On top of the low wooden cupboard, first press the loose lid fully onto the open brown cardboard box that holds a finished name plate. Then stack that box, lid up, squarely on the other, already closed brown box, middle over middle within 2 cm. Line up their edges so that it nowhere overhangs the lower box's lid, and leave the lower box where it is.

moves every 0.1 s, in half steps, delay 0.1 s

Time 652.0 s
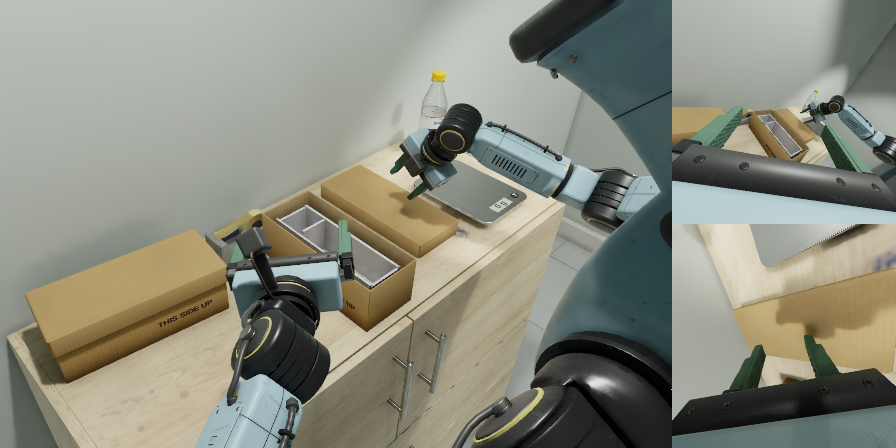C538 R540672509465584541555554437055e623640453 L491610394501510599599486501110e473619268

R500540493
R499532492
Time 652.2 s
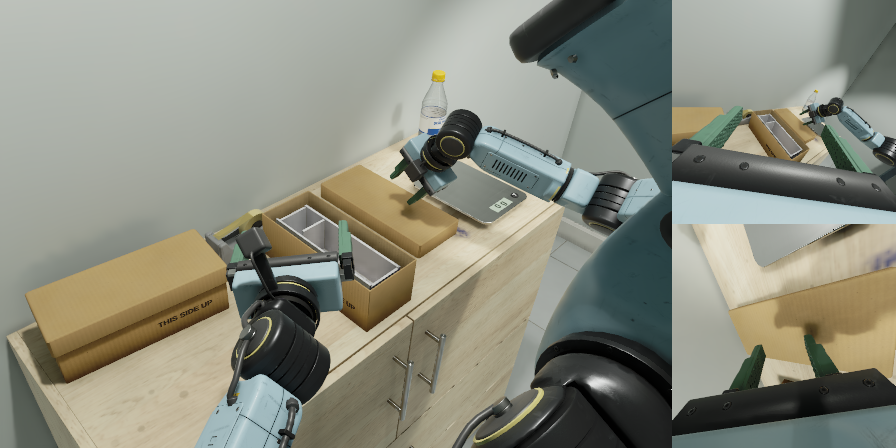C538 R540677508464584541555554436055e624642452 L491610394501510599599486501110e473619268

hold
R500502497
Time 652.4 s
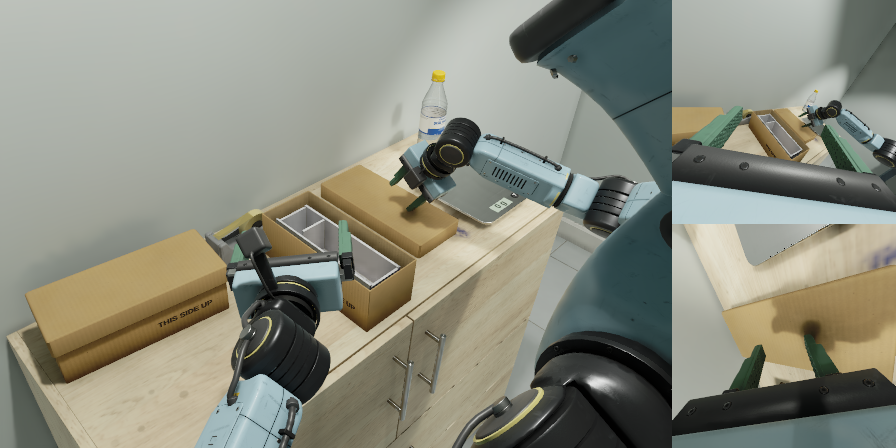C538 R540679508464584541555554436055e624642451 L491610394501510599599486501110e473619268

R500500500
R500504500
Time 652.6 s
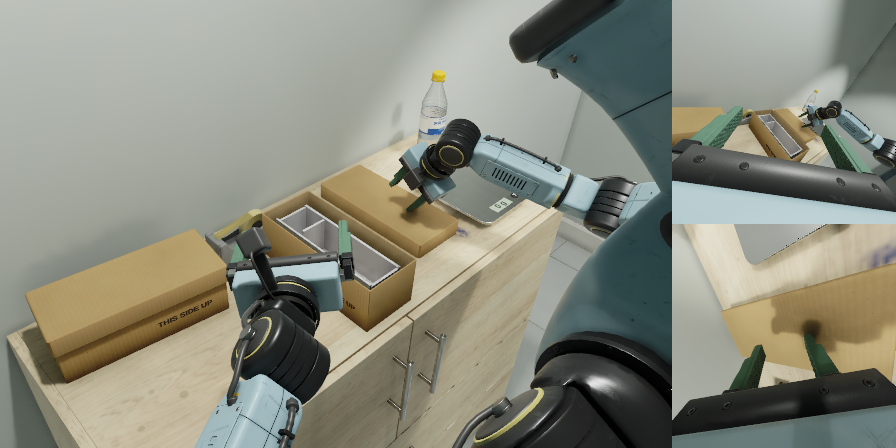C538 R540678508464584541555554436055e624642451 L491610394501510599599486501110e473619268

hold
R498504499
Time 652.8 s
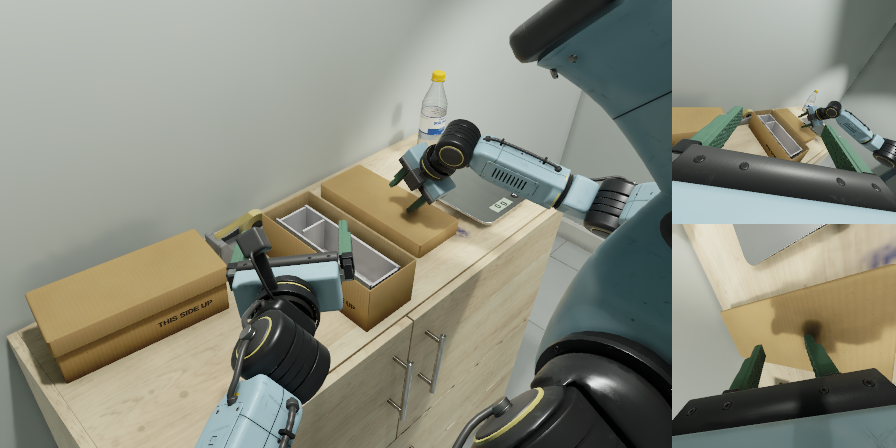C538 R540679508464584541555554436055e624643451 L491610394501510599599486501110e473619268

R511506488
R528506471
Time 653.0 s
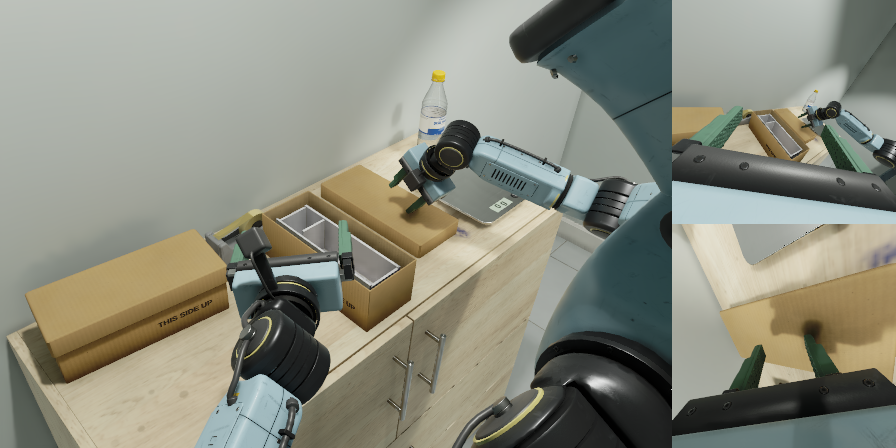C538 R540680507464584541555554436055e625643451 L491610394501510599599486501110e473619268

R541506460
R544506455
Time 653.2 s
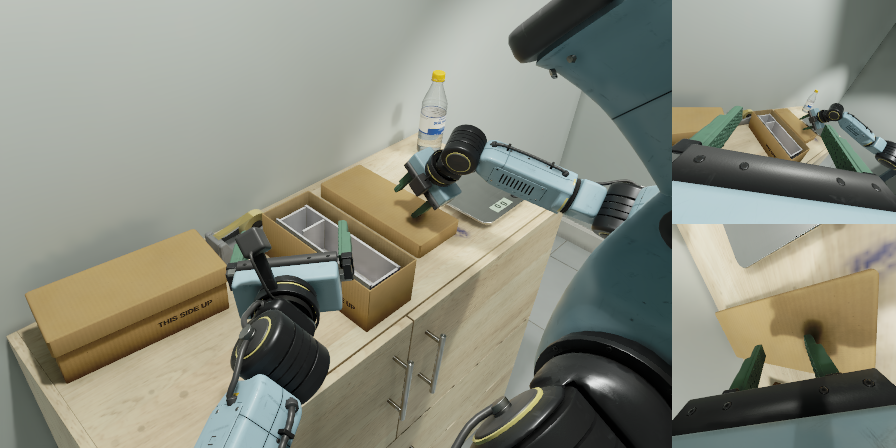C538 R545680502464584541555554437055e631644449 L491610394501510599599486501110e473619268

R542508454
R542508454
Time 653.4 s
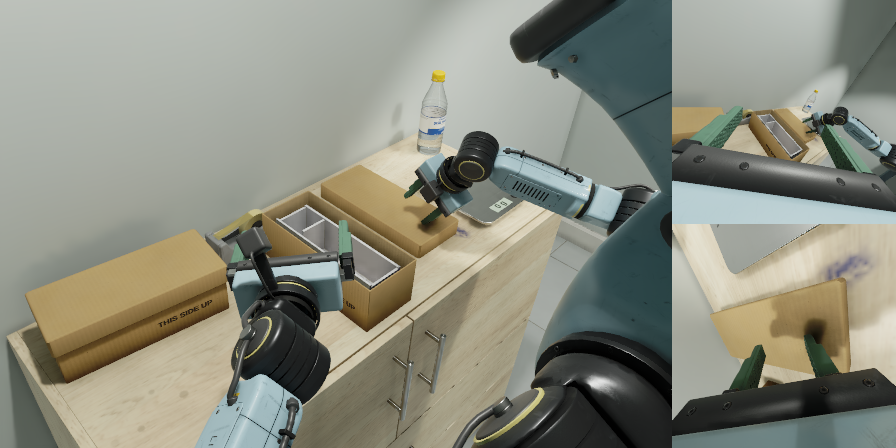C538 R549680498464584541555555437055e637645448 L491610394501510599599486501110e473619268

R545508454
R546508452
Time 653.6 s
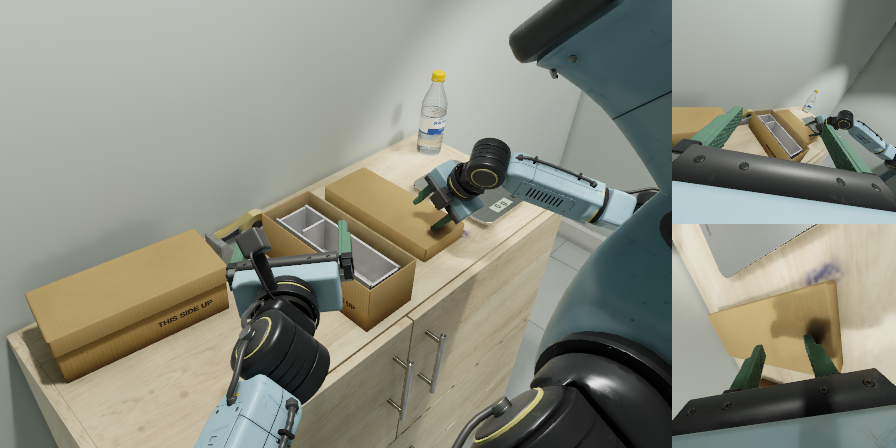C538 R554680493464583541554555437054e643646446 L491610394501510599599486501110e473619268

R542508454
R539508459
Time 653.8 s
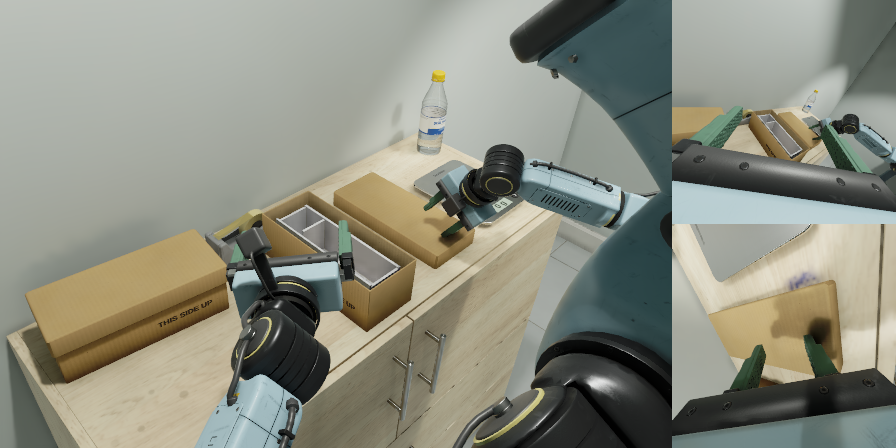C538 R558680488464583542554555437054e649645445 L491610394501510599599486501110e473619268

R528508471
R515508486
